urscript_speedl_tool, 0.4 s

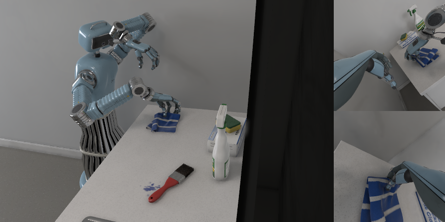R -63 726 1265, 0 98 -18, 77 11 63, 16, tips 15 80 123, 25 93 128, 7 134 127, -11 134 122, -28 137 106. L -153 535 1463, 0 100 0, -92 0 40, 59, tips 16 -51 128, 25 -127 127, 7 -127 127, -11 -128 123, -27 -131 106. Camera 758, -4 49 87, 100 8 0

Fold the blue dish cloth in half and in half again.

speedl(in_tool([0.000, 0.001, 0.002, 0.00, 0.00, 0.00]), a=5) # right
rq_move(228) # right
set_thumb([0.001, -0.017, 0.013]) # right
set_index([0.004, 0.056, 0.008]) # right
set_middle([0.000, -0.043, 0.000]) # right
set_ring([0.000, -0.045, 0.000]) # right
set_little([0.000, -0.048, 0.002]) # right
speedl(in_tool([0.000, 0.000, 0.000, 0.00, 0.00, 0.00]), a=5) # left
rq_move(114) # left
set_thumb([0.000, 0.000, 0.000]) # left
set_index([0.000, 0.000, 0.000]) # left
set_middle([0.000, 0.000, 0.000]) # left
set_ring([0.000, 0.000, 0.000]) # left
set_little([0.000, 0.000, 0.000]) # left
